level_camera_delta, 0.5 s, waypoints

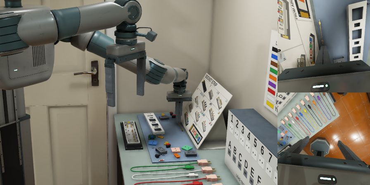R -36 369 1145, 0 100 0, -62 0 -79, 128. L 220 779 1996, 0 100 0, -99 0 -11, 0. Base. Camera 803, 0 30 96, 100 -1 0

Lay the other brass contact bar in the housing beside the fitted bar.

R500500500 L444459465500500500501 B500500500
